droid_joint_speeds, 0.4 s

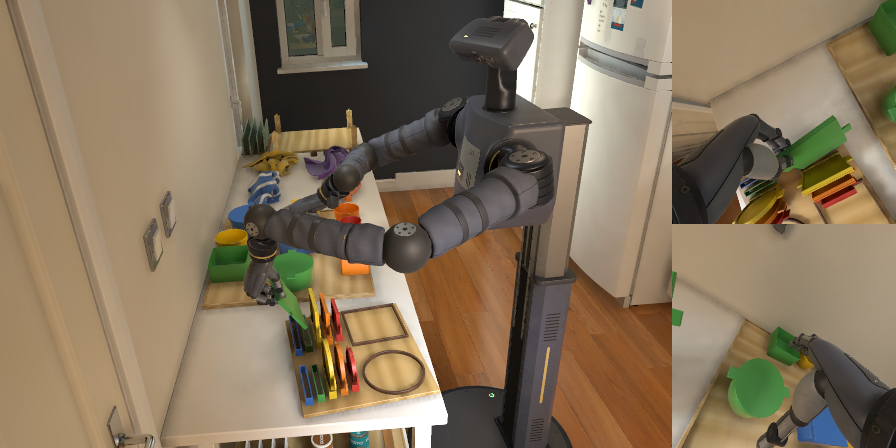R joints 59 31 -71 114 18 -100 80, 551 -111 163, 17 -8 -98, 95 -25 18, 96, tips 15 -29 113, 21 122 113, 4 123 114, -13 123 111, -29 119 90. L joints 80 30 -78 65 83 -85 42, 614 173 165, -54 -19 -82, -83 -5 56, 0, tips 15 -42 124, 23 -54 125, 7 -53 125, -10 -43 56, -22 -42 51. Torso joints 782. Base. Camera 563 1279 894, -7 -89 -45, -99 11 -5

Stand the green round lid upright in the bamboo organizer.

[-0.13, -0.21, 0.14, -0.51, 0.06, -0.09, 0.31, 0.00, 0.000, 0.000, 0.000, 0.000, 0.000, 0.000, 0.000, 0.000, 0.000, 0.000, 0.000, 0.000, 0.000, 0.000, 0.000, -0.05, 0.05, -0.01, 0.00, -0.01, 0.05, -0.05, 1.00, 0.000, 0.000, 0.000, 0.000, 0.000, 0.000, 0.000, 0.000, 0.000, 0.000, 0.000, 0.000, 0.000, 0.000, 0.000, 0.002, 0.000, 0.000, 0.000]
